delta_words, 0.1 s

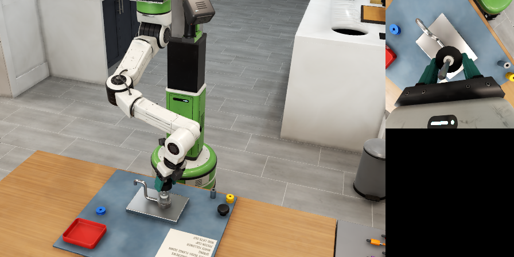R -75 948 1219, -22 94 26, 76 0 65, 57. Base. Camera 1078, 1 51 86, 100 -2 0

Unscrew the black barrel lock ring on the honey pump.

R right 2 away 3 ccw 28 close 10 B500500500
